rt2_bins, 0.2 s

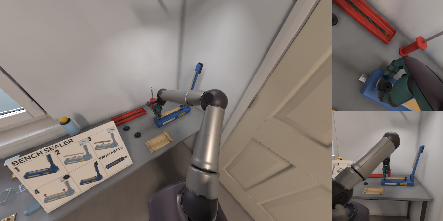R 648 2 830, -24 -7 -97, 93 28 -25, 39, tips 15 19 124, 23 74 125, 6 74 125, -10 40 66, -21 39 60. Base. Camera 22 128 1461, 71 -22 -67, -29 -96 0

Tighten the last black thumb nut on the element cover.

0 140 136 128 128 128 128 150 128 128 128 128 128 128 128 128 128 128 128 128 128 128 128 128 128 128
